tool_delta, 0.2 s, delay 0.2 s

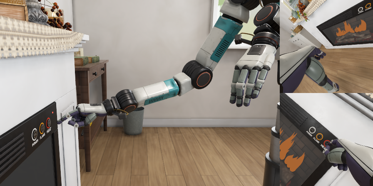R -239 299 833, -58 80 -15, -76 -60 -24, 0, tips 33 78 94, 29 110 116, 5 29 74, -8 26 68, -19 28 64. L 268 127 603, 0 100 0, 71 0 70, 93, tips 15 10 122, 21 -103 119, 4 -105 123, -13 -106 119, -28 -102 98. Camera 944, 0 19 98, 100 0 0

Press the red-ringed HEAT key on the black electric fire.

R478432450500500500500t500500500i500500500m500500500r500500500l501500500 L500500500500500500500
